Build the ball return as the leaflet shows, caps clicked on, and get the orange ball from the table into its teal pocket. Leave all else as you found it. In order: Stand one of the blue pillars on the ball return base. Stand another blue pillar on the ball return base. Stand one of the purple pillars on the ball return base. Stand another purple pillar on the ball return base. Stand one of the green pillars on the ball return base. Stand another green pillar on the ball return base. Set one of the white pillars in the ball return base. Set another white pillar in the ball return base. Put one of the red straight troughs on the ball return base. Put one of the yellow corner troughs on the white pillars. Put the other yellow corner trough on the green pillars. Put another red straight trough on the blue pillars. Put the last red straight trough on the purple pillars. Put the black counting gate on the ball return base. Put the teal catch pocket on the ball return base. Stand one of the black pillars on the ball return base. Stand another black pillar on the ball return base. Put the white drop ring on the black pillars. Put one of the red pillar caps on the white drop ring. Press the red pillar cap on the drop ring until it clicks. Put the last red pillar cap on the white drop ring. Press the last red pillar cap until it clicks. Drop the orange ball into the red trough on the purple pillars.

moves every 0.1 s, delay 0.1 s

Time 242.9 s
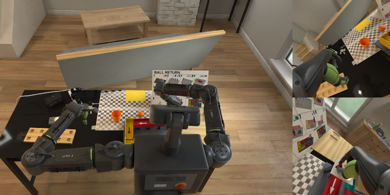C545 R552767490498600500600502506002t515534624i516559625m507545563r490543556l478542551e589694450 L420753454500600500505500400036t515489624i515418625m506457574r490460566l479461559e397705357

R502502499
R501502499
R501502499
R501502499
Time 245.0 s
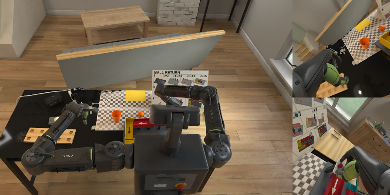C545 R552770490496600501600503506018t515524624i515570625m506543570r490541562l478540556e590696451 L420753454500600500505500400036t515489624i515418625m506457574r490460566l479461559e397705357

R497486498t501512498i501491498m500500501r500500501l501500501e495490499
R495489498t500503500i500496500m500500502r500500502l501499502
R492494498t500503500i500497500
R490497498t500496501i500501501
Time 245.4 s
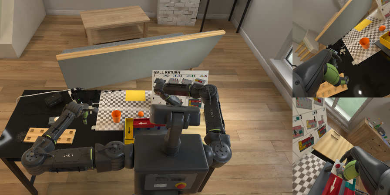C545 R551766490497600501600503506010t515530623i516566624m506543573r490541565l479539558e588693450 L420753454500600501505501400036t515489624i515418625m506457574r490460566l479461559e397704357

R492500498t500504499i500496499r500500499
R496502499t500498500i499502500r500499500
R500503499t500498501i499501501
R502504499t500496501r500500501
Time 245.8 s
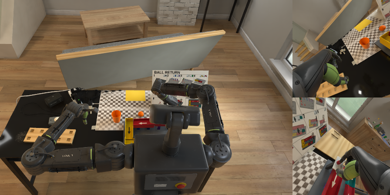C545 R547766489497600501600503506010t515530623i515566624m506544574r490540565l479539559e585693450 L420754454500600500505500400036t515489624i515418625m506457574r490460566l479461559e397704357

R502505499
R501506499
R500507499
Ri500502500
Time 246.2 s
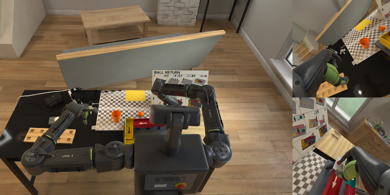C545 R547767490497600502600503506014t515526624i515566625m507544574r490540566l479539560e585694450 L420753454500600501505501400036t515489624i515418625m506457574r490460566l479461559e397704357

hold
hold
Ri500503501
R501504498i499504501
R501493498
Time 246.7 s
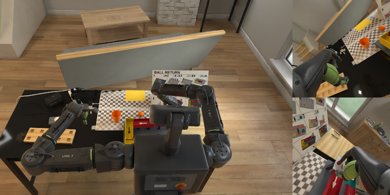C545 R547767490498600502600502506014t515526624i515566625m506544574r490540566l479539560e585694450 L420753454500600501505501400036t515489624i515418625m506457574r490460566l479461559e397704357

R502481499499499501500i499504501
R507469497500495501500i500501500
R515468492500490501500i500499500
R525481487500483500500i500498500e534478492
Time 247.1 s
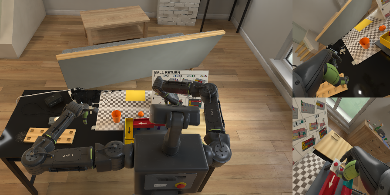C545 R548760489497600501600503509016t515526624i515570626m507544574r490540566l479539560e588690450 L420754455500600500505500400036t515489624i515418625m506457574r490460566l479461559e397704357

R533499484500477500500e542485491
R538511482499473499500e548493489
R540515482499471499500e551498486
R541518481500471500500e551502482
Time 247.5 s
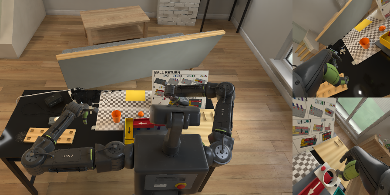C545 R563759482497600499589503545015t515526624i515568626m507544574r490540566l479539560e606683445 L420753454500600501505501400036t515489624i515418625m506457574r490460566l479461559e397704357

R540517480500471500500e553503477
R540517480500471500500
R540518480500471500500e559521465
R541519479499471500500e563533455
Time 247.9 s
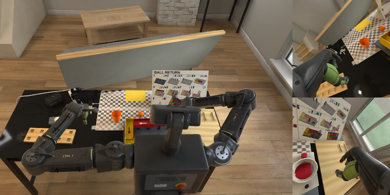C545 R580766473498600499561502579015t515526624i515568626m507544574r490540566l479539560e629685435 L420753454500600500505500400036t515489624i515418625m506457574r490460566l479461559e397705357

R541519480499471500500e561538444
R540518480500471500500e556537433
R541518479500471500500e547532425
R541517479501471500500e534525423
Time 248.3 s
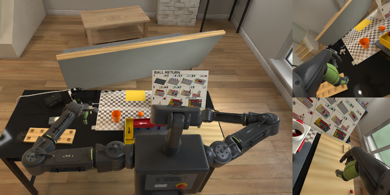C545 R594773466499600498528503596015t515526624i515568626m507544574r490540566l479539560e654700411 L420753454500600501505501400036t515489624i515418625m506457574r490460566l479461559e397705357

R540518479500471500500
R538517481500473500500
R535515483500474501500
R532514484500476501500e503501463
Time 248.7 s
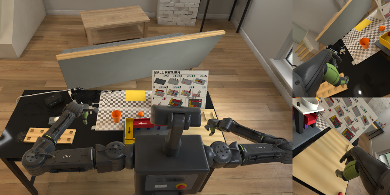C545 R613781456500600499482501598015t515526624i515568626m507544574r490540566l479539560e664708380 L420753454500600501505501400036t515489624i515418625m506457574r490460566l479461559e397705357

R529512486500478501500e501494475 Le501496500
R527511487500479500500
R526511488501480500500
R525511488501480500500
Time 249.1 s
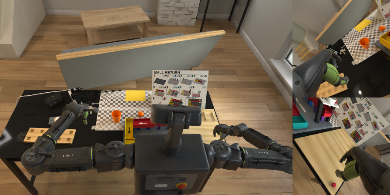C545 R625787450500600499452501588015t515526624i515568626m507544574r490540566l479539560e665708367 L420753454500600501505501400036t515489624i515418625m506457574r490460566l479461559e397704357

R524512487500480501500
R521514489500482501500
R518517492501485501500
R512520494501490500500
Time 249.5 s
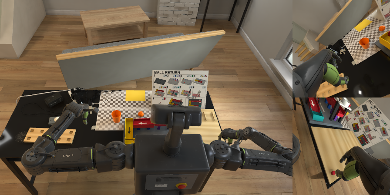C545 R635793445500600500431500572015t515526624i515568626m507544574r490540566l479539560e665708365 L420753454500600501505501400036t515489624i515418625m506457574r490460566l479461559e397704357

R506519497500494500500
R502511499
hold
hold
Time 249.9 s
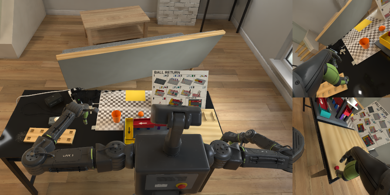C545 R638800444500600500425500567015t515526624i515568626m507544574r490540566l479539560e665708369 L420753454500600501505501400036t515489624i515418625m506457574r490460566l479461559e397704357

hold
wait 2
R498500501
hold
hold
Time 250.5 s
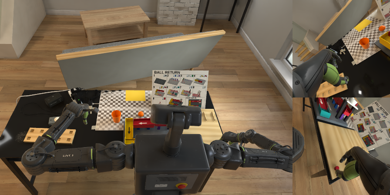C545 R638800444500600500425500567015t515526624i515568626m507544574r490540566l479539560e665708369 L420753454500600501505501400036t515489624i515418625m506457574r490460566l479461559e397704357

hold
R502505499
R503511499
R503513500
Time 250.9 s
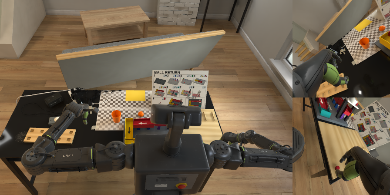C545 R638801444500600500425500567015t515526624i515568626m507544574r490540566l479539560e665708370 L420753454500600501505501400036t515489624i515418625m506457574r490460566l479461559e397704357

R501511501t500505500i500494500
R500506500
Ri501494500
Rt500504500i501493500
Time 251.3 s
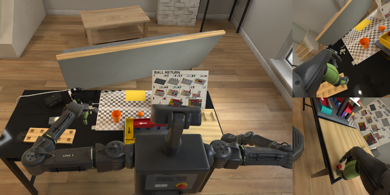C545 R638805444500600500425500567009t515530624i515564626m507544574r490540566l479539560e665709373 L420753454500600501505501400036t515489624i515418625m506457574r490460566l479461559e397704357

Rt500504500i501493500
Rt500504500i501493499
Rt500502500i501493499
Rt500506498i501491497r500500499
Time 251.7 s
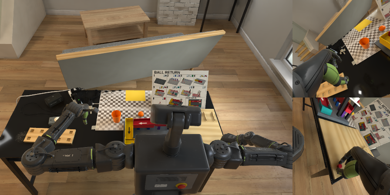C545 R638805444500600500425500567005t515532625i516560626m506544574r490540566l479539560e665709373 L420753454500600501505501400036t515489624i515418625m506457574r490460566l479461559e397704357

Rt501513496i502485495m500500497r500500497l500500498
Rt502518494i503481493l501500497
R501499500t502518494i503483493m500500497r500500497
R500491500t502518494i503482493m500500497r500500497l501501497
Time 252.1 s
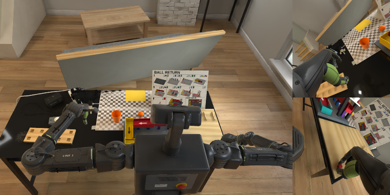C545 R638805444500600500425500567002t515533624i516557626m507544571r490540564l479539557e665709373 L420753454500600501505501400036t515489624i515418625m506457574r490460566l479461559e397704357

R496480501500499500500t501516495i502485495m500500497r500500497
R482472505500495500500t501511497i502491497m500500497r500500497l500500498
R467469509500491500500t501509498i501492498m500500497r500500497l500500498
R454470514500488500500m500500497l500500498
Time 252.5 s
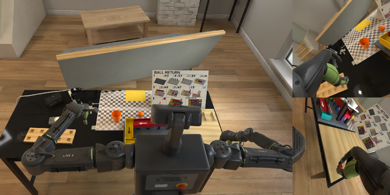C545 R633796445500600500422500563003t515533624i516558626m507544568r490540560l479539555e665708370 L420753454500600501505501400036t515489624i515418625m506457574r490460566l479461559e397704357

R445472517500486500500m500500497r500501498l500501498
R442473517500485500500m500500497
R441473517500484500500e494501538
R441473517500484500500m500501499r499501499l500501499e491501543
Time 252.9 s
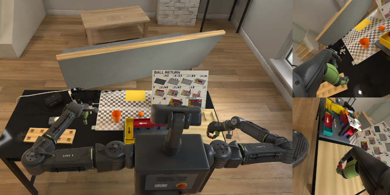C545 R610784452500600500411500545003t515533625i516558626m507544564r491541558l479540552e665707380 L420753454500600501505501400036t515489624i515418625m506457574r490460566l479461559e397704357

R442474516500485501500
R442473516500485501500
R441473517500485501500
R441473517500485501500
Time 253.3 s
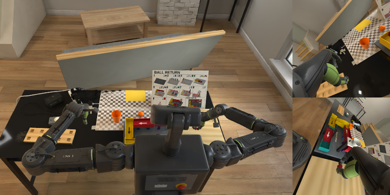C545 R585773459500600500403500523004t515533625i516558626m507545564r490542557l478541552e660707400 L420753454500600501505501400036t515489624i515418625m506457574r490460566l479461559e397705357

R443473516501485501500e467489551
R445475515501485501500t502511497i502489496r500501499
R450481513500486501500t502512496i502488495m500500499
R465497509500491501500t502514495i502486495l500501499
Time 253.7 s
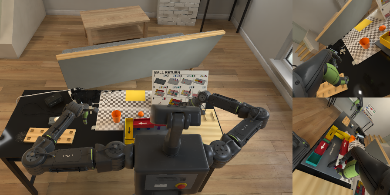C545 R561762467499600500400499501003t515533625i516558626m507545564r490542557l478541552e647703423 L420753454500600500505501400036t515489624i515418625m506457574r490460566l479461559e397705357

R482510505501495500500t502516494i503485494r500501499
R495513501t502517494i503484494
R500509499t501511497i502488496
Rt501507498i501492497
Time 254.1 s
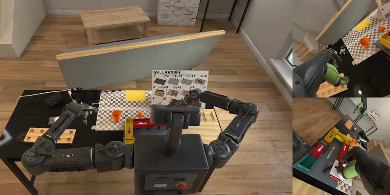C545 R553765469499600501400500494002t516534624i517557626m507545563r490543556l478542551e638704431 L420754454500600500505500400036t515489624i515418625m506457574r490460566l479461559e397705357

hold
Rl500500501
Ri501492498m500500501
R501500499
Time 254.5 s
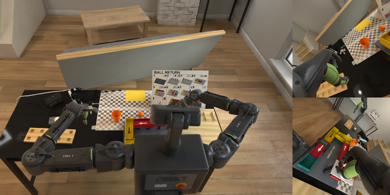C545 R553766469499600501400499494003t516534624i517557625m507545563r490543556l478542551e638705431 L420753454500600500505500400036t515489624i515418625m506457574r490460566l479461559e397705357

hold
R502500499
R503500498
hold
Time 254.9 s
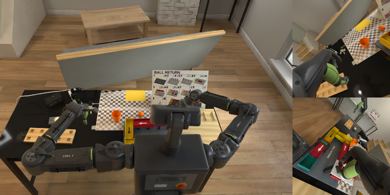C545 R553766469499600501400499494002t516534624i516557626m507545564r490543556l478542551e638705431 L420753454500600500505500400036t515489624i515418625m506457574r490460566l479461559e397705357

hold
hold
R500501496
R500503493500500501500
R501503493
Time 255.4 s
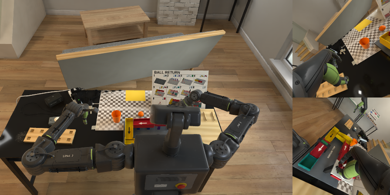C545 R553767468499600501400499494002t516534624i516557626m507545564r490543556l478542551e639705431 L420753454500600500505500400036t515489624i515418625m506457574r490460566l479461559e397705357

R501501496e502497498
R501501498
R501501499
R501502499
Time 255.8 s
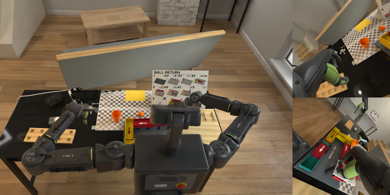C545 R553768467498600501400499494002t516534624i516557626m507545564r490543556l478542551e639705430 L420753454500600501505501400036t515489624i515418625m506457574r490460566l479461559e397705357

R501502499
R501502499
R501502499
hold
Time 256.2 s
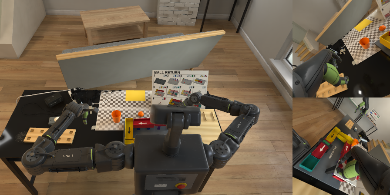C545 R553769467499600501400499494002t516534624i516557626m507545564r490543556l478542551e639705430 L420753454500600500505500400036t515489624i515418625m506457574r490460566l479461559e397705357

hold
Rt501508498
Rr500500501
R501501498
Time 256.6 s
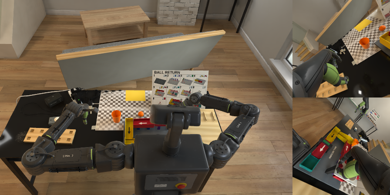C545 R553770467498600501400498494002t516534624i516557626m507545564r490543556l478542551e639706430 L420753454500600500505500400036t515489624i515418625m506457574r490460566l479461559e397705357

R501502498t501506498i501494498
Rt500502499i500498499r500500499
Rt500499500i500501500
R501502499500499500500t500497500i500503500
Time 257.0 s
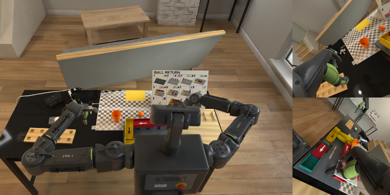C545 R553770466498600501400498494003t516533624i517557626m507545564r490543557l478542552e639706430 L420753454500600501505501400036t515489624i515418625m506457574r490460566l479461559e397705357

Rt500495500i499506500
R501502499500500500500t500490500i499513500m500500502r500499502l501498502
Rt499489501i498514500m500497505r500498506l500499502
R502501499t499490501i498513500m500499504r500499504l501498505
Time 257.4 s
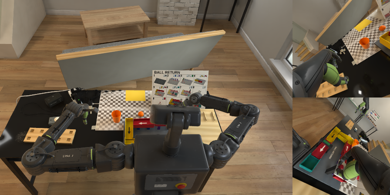C545 R553770466498600501400498493009t516529624i516561625m507545564r490543556l478542552e639706430 L420753454500600501505501400036t515489624i515418625m506457574r490460566l479461559e397705357

R502500499t499492501m500498505r500499503l500499503
R502494499t500499500m499500506r500499506l501499505
R502487500t501510499i501493499r500499504
R504485501t501518497i502485498m500501500r500500501l501500500
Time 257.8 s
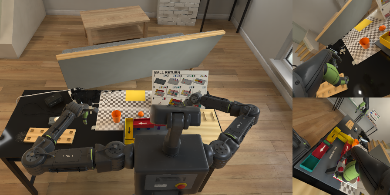C545 R553769466498600501400498493023t515520625i514574625m507543571r490540562l478540557e640706430 L420754454500600500505500400036t515489624i515418625m506457574r490460566l479461559e397705357

R507489501t502520495i503481496m500500497r500500497l501500497
R510493503t500498501i500502501m500501502r500500501l500500501
R512497504t499490502i499507502m500500502l500500502
R510500503r500500502l500500502
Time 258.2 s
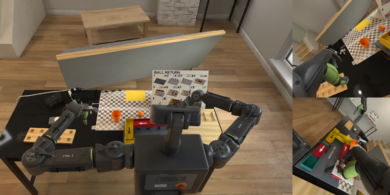C545 R556765467498600501400498494000t516538621i517559623m506543571r490540563l479539557e641704429 L420753454500600500505500400036t515489624i515418625m506457574r490460566l479461559e397705357

R506502502m500500501r500500501l500500501
R502504500
R501505499
R501505499
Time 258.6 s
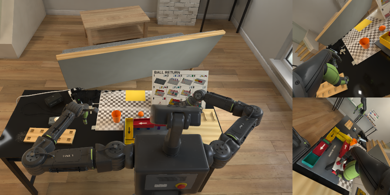C545 R558766469498600501400498494014t515526624i516567625m506543574r490540566l479539559e642705428 L420753454500600500505500400036t515489624i515418625m506457574r490460566l479461559e397705357

R501505499i499501500
R501505499
Ri499503501
hold
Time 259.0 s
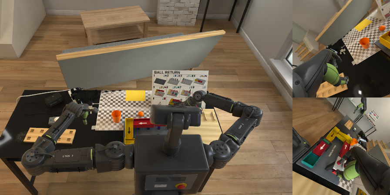C545 R558766468498600501400498494013t515526624i515565624m506543574r490540566l478539559e642706428 L420753454500600501505501400036t515489624i515418625m506457574r490460566l479461559e397705357

Ri499504501
hold
Ri499505501 Lt500502501i501496501m500500504
Lt500509501i503489501m499498521
Ri499505502 Lt500517500i505481500m498478542
Lt500520498i506482498m499445544
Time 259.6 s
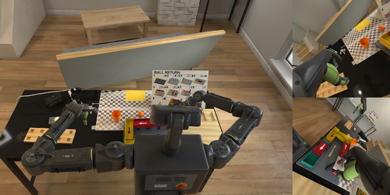C545 R558766468497600501400497494014t515526624i515567625m506543574r490540566l478539559e642706428 L420753454500600501505501400046t515494625i517410626m506457588r490460566l479461559e397705357

Ri499505501 Lt500515498i506488498m501446529
Ri500504501 Lm502459509
Lm501482500
hold
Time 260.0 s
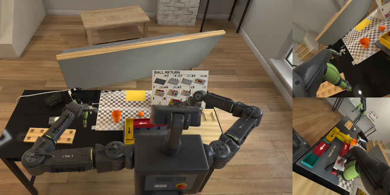C545 R558766468497600501400497494015t515526624i515568626m506543574r490540566l478539559e642706428 L420753454500600501505501400096t515512623i523395625m506399626r490460566l479461559e397705357

hold
R502493499e500493500 L508489505t500489502i500506501m500506500e500500501
R503481499500501499500e503487497 L517483511500501500500t500483502i500512501m500512500
R509471500500506500500i500499499 L531494521500502500500t500485501i500513500m500512500
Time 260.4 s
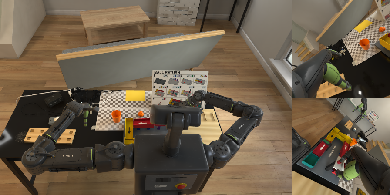C545 R558764468498600501400498494016t515526624i515571627m506543574r490540566l478539559e642705428 L422751456500600501505501400094t515507624i523399625m506398625r490460566l479461559e397705358

R518470499500513500500i500497499 L543510530500502501500t500490500i500511500m500512500
R529479498500521499500 L550520534499503501500t500491499i500511500m500512500
R536488497500526499500 L552521534500503500500t500494500i500505500m500510500
R539494496499528500500 L552522534501502500500t500496500i500504500m500505500
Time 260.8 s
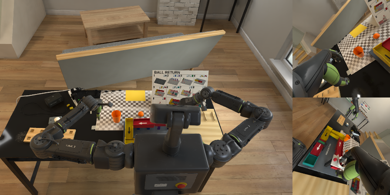C545 R567754468499600501401499517015t515526624i515569626m506543574r490540566l478539559e648700420 L440756468500600500501500400062t515491624i523414626m506414625r490460566l479461559e397707377

R539494496500529500500 L552522534501502500500t500497500i500501500m500501500
R539494497500529499500 L551521535500503500500t500493500i500503500m500502500r500500499l500500499
R539495497499529499500 L550521535500503500500t500499500i500501500r499500500l500500501e528515555
R539495497499530499500 L550522535501503500500t500494500i500504500m500505500r500500499l500500499e532513552
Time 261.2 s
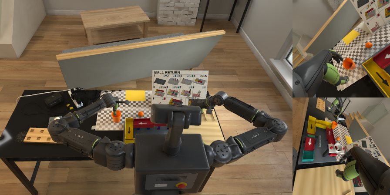C545 R584752467499600501417499556015t515526624i515568626m506543574r490540566l478539559e658700403 L463765483500600500498500400054t515486624i523417625m506417625r490460565l479461559e405714401

R539494496500530499500 L551521535t500503500i500501500m501500500r500500501l500500501
R539493496500529499500 L550521535501502500500m500499500
R538494497499529500500 L549522534501503500500
R537495497499529500500 L544523531m500499500
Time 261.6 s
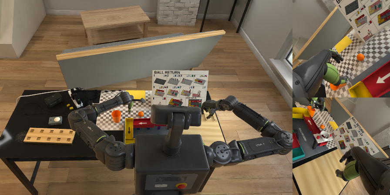C545 R601750465500600501449499586015t515526624i515568626m506543574r490540566l478539559e663704388 L485775498500600500494500400054t515487625i523418625m506418625r490460566l479461560e421720422

R536495497500528499500 L537524527501502500500
R531499497500524499500 L525524519e531512517
R524504497499519499500 L515525511e521510509
R515511497499513499500 L506524505
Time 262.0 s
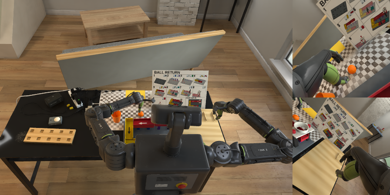C545 R616749465500600500485500599015t515526624i515568626m506543574r490540566l478539559e665706379 L500786508500600500492500400055t515488624i523418625m506418625r490460566l479461560e438727433

R508516498500507499500 L502522502
R503511499 L500513500
R500503499500501500500 L499504499
hold
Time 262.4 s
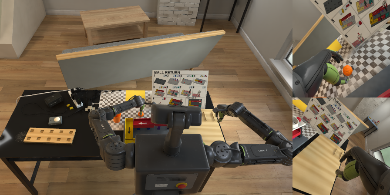C545 R619754464500600500495500600015t515526624i515568626m506543574r490540566l478539559e665707377 L502794509500600500492500400055t515488624i523418625m506418625r490460566l479461560e442731434

hold
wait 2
L498499500
R498498500
hold
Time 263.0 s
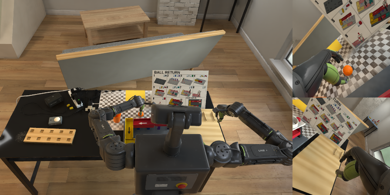C545 R619755464500600500495500600015t515526624i515568626m506543574r490540566l478539559e665707377 L501794509500600501492501400055t515488624i523418625m506418625r490460566l479461560e442731434

hold
R499498499
hold
L499503499
L500512499
L501519499
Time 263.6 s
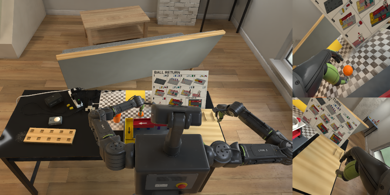C545 R619754464500600500495500600015t515526624i515568626m506543574r490540566l478539559e665707377 L501794509500600501492501400055t515488624i523418625m506418625r490460566l479461560e442731434

L500520499
L500516499t500495500i500505500m500505500
hold
L499501499t500495500i500505500m500505500
